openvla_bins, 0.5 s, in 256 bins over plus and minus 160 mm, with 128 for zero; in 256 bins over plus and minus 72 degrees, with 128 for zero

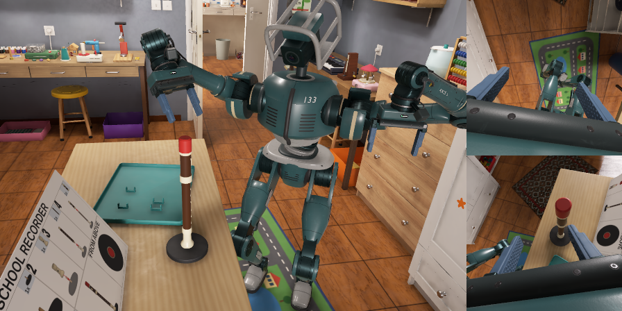R -126 -108 946, 39 92 -7, -76 27 -60, 75. L 444 -18 1016, -4 89 45, -99 -10 10, 110. Base. Camera 718, 4 -89 -45

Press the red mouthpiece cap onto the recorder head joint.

136 116 150 128 128 128 173 128 128 128 128 128 128 255 128 128 128
